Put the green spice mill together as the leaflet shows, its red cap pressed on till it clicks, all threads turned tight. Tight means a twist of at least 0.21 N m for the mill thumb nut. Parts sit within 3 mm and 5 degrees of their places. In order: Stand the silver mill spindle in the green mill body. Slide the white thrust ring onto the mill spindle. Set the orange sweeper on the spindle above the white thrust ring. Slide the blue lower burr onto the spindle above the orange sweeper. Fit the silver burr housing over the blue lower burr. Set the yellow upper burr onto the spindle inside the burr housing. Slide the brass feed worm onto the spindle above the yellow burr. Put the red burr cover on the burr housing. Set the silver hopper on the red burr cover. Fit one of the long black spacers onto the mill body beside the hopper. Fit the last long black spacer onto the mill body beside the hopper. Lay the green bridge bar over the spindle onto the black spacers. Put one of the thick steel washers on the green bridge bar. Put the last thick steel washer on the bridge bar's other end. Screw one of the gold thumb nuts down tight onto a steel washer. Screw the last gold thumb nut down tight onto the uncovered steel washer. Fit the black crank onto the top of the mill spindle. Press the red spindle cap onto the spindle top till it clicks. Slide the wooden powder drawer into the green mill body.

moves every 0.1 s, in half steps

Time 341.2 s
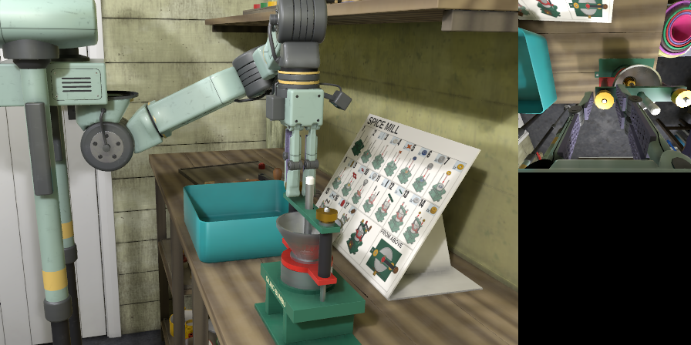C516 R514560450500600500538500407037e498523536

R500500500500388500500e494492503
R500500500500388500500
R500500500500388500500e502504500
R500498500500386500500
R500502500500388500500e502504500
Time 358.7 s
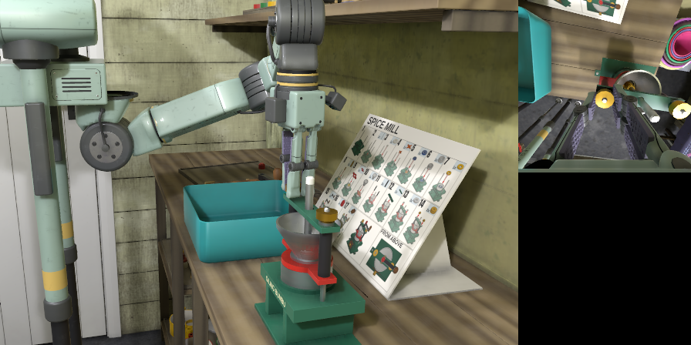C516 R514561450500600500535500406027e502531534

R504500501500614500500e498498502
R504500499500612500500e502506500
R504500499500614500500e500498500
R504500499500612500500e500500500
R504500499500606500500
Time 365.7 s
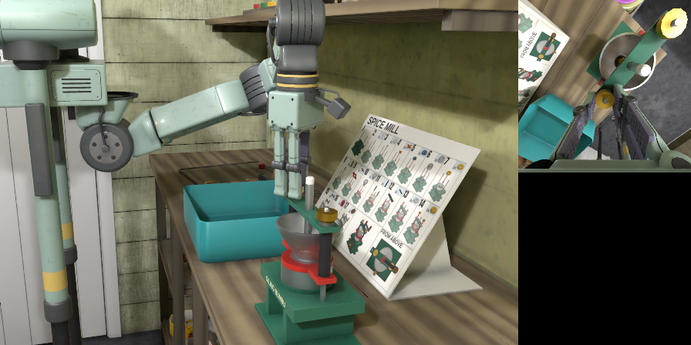C516 R514561450500600500441500419027e502532534

hold
hold
R502500500500526500500e502502500
R502500500500548500500e498496502
R500500500500538500500
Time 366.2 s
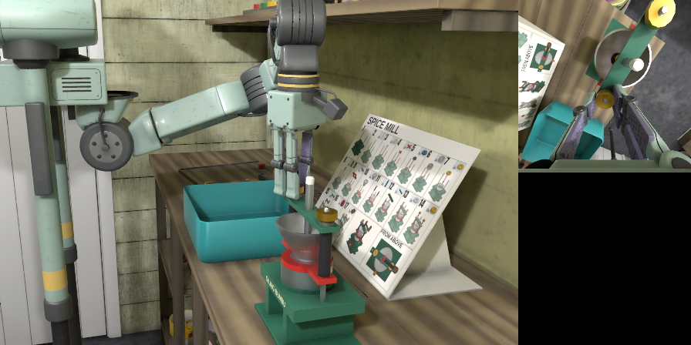C516 R514561450500600500427500431027e502532534

R500498500
R500498500500504500500
hold
R500498500500502500510
hold
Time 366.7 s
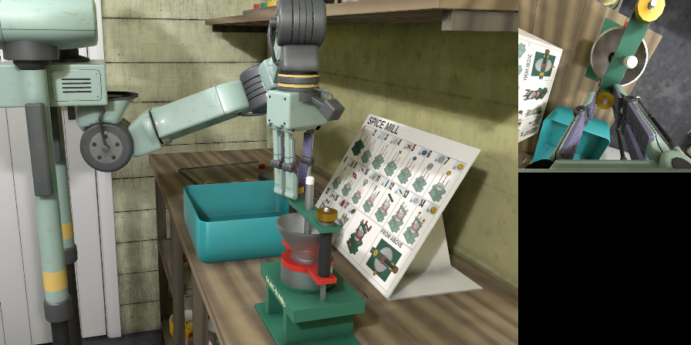C516 R514561450500600500423500436028e502532534

hold
hold
R500502500500498500500
R500502500500486500500
R500500500500468500500e497490504
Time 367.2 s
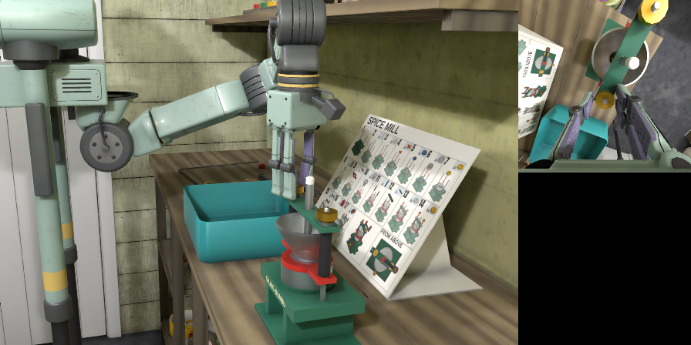C516 R514561450500600500428500431037e502532534

R500500500500440500500
R500500500500418500500e489474510
R500500500500412500500
R500498500500416500500
R500500500500436500500e493484505
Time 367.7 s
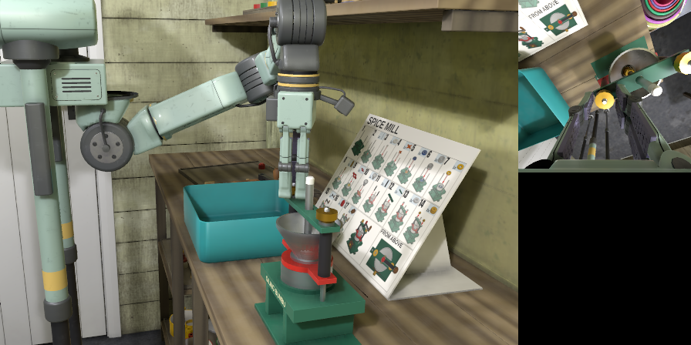C516 R514561450500600500490500400037e500526535

R500498500500458500500
R500480500
R500464502500494500500
R498452512500496500500e486474504
R494452527500490500500e484472518
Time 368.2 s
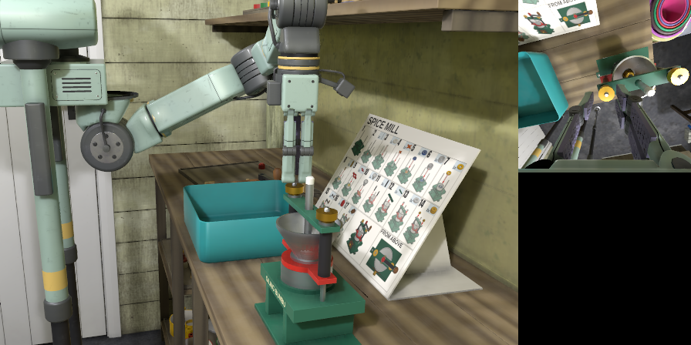C516 R514553452500600500505500400037e498522535

R487468556500482500500e485480551
R483492581500474500500e483490581
R481508601500466500500e477496602
R480514606500464500500e470502609
R480520610500462502500e464506610
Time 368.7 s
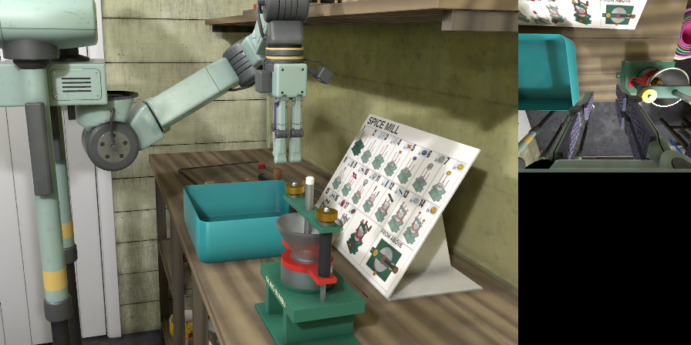C516 R509553475501600500532499405037e492519556

R480524610500464502500e458512607
R482528609500464502500e451516603
R482532609500464502500e447518598
R484534607502464502500e440520595
R484532605502464502500e437522587
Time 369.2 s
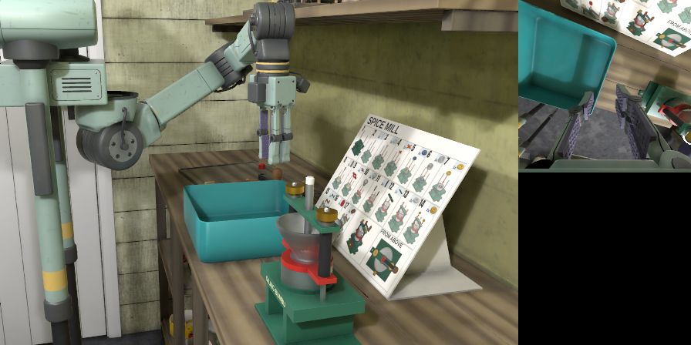C516 R505561503501600500561499421037e479523583

R486532607500464502500e431528586
R488532607500466502500e426528579
R490534606502466502500e423530571
R488534609502464500500e418532566
R490532608502464500500e415532560
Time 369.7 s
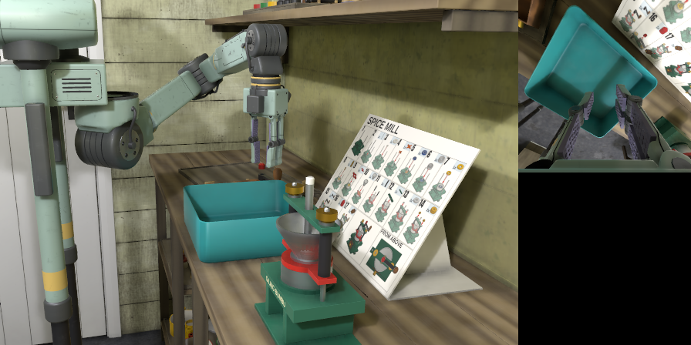C516 R502569532500600499583499445037e459531605

R492530606500466500500e412526550
R492526606500466502500e398500538
R492524608502464502500e399494530
R495520610502464500500e412508524
R496518607502466500500e422520523
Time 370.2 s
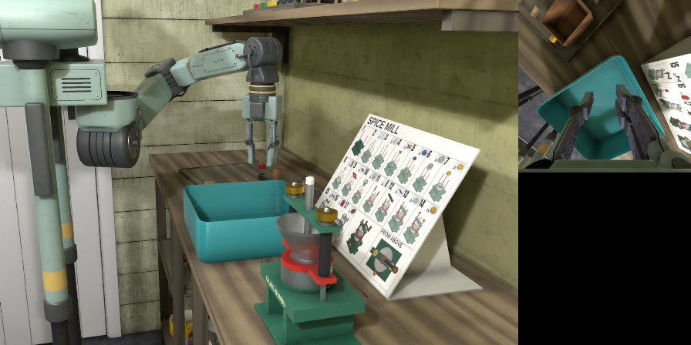C516 R500576560500600499597500474037e434535615

R497516611500464500500e429518516
R499512609500464500500e437510509
R499512611502464500500e435484499
R499512611502464500500e445478493
R501512611502466500500e459492497
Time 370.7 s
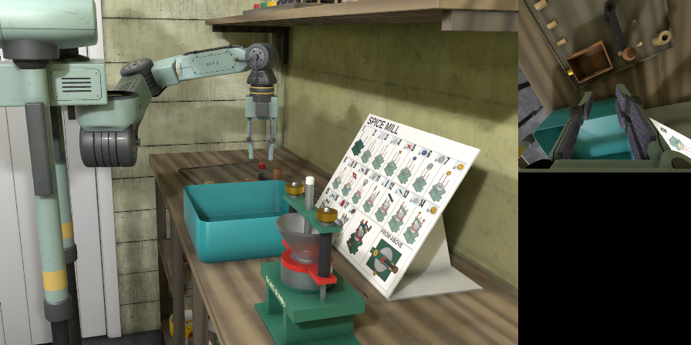C516 R500579590500600499600500507037e416535617

R503518611502466500500e472508502
R503526609502466500500e480514503
R504532604502466500500e488518504
R505536596502468500500e495518505
R504536590502472500500e501520506
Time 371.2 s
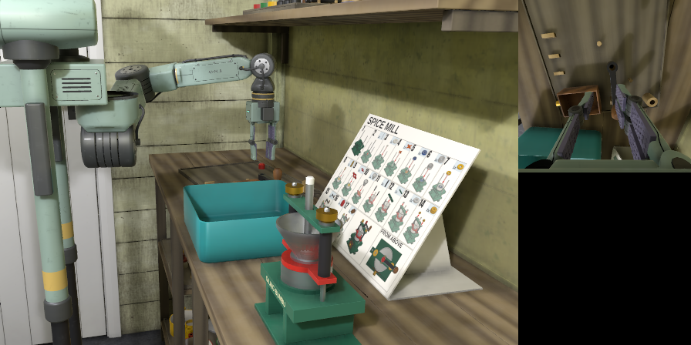C516 R501587617500600499593501537037e411539618

R503532568502478500500e501514504
R504526544502486500500
R503518522502494500500
R503514508
R502510502
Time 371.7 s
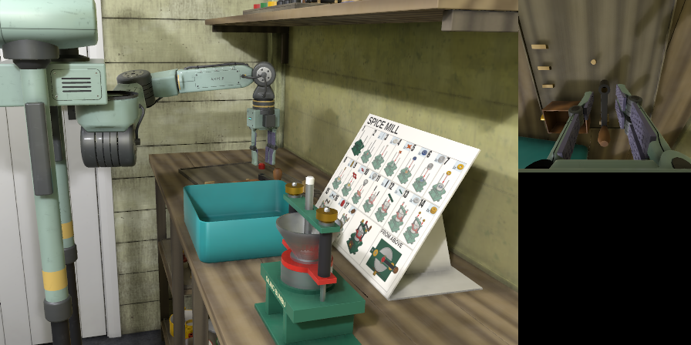C516 R501593626500600500590500545037e412542618

hold
R500502500500498500500
hold
hold
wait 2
R500512498
